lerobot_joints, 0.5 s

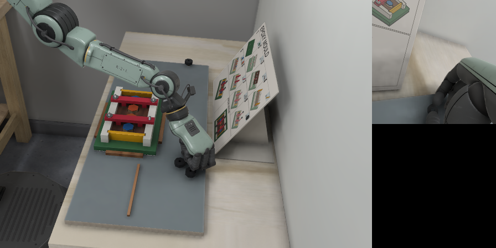R joints 18 40 38 -22 -46 37, 766 -268 14, 0 0 -100, 71 -71 0, 5, tips 22 38 128, 24 70 130, 8 52 87, -14 48 77. Torso joints 781. Base. Camera 681 -1146 892, 4 77 -64, 100 0 7
{"j1.pos": 18.5, "j2.pos": 39.9, "j3.pos": 38.5, "j4.pos": -21.7, "j5.pos": -46.4, "j6.pos": 37.0, "grip.pos": 4, "thumb_x.pos": 22.1, "thumb_y.pos": 37.5, "thumb_z.pos": 128.4, "index_x.pos": 24.2, "index_y.pos": 70.5, "index_z.pos": 130.0, "middle_x.pos": 8.4, "middle_y.pos": 52.5, "middle_z.pos": 87.2, "ring_x.pos": -13.6, "ring_y.pos": 48.5, "ring_z.pos": 77.3, "t1.pos": 780.7, "forward.pos": 0.0, "left.pos": 0.0, "turn_left.pos": 0.0}

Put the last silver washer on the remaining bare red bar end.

{"j1.pos": 18.4, "j2.pos": 39.0, "j3.pos": 41.7, "j4.pos": -20.9, "j5.pos": -48.6, "j6.pos": 35.9, "grip.pos": 1, "thumb_x.pos": 22.1, "thumb_y.pos": 39.3, "thumb_z.pos": 128.5, "index_x.pos": 24.1, "index_y.pos": 68.7, "index_z.pos": 130.5, "middle_x.pos": 8.4, "middle_y.pos": 52.4, "middle_z.pos": 85.9, "ring_x.pos": -13.6, "ring_y.pos": 48.5, "ring_z.pos": 75.6, "t1.pos": 780.7, "forward.pos": 0.1, "left.pos": 0.0, "turn_left.pos": 0.0}
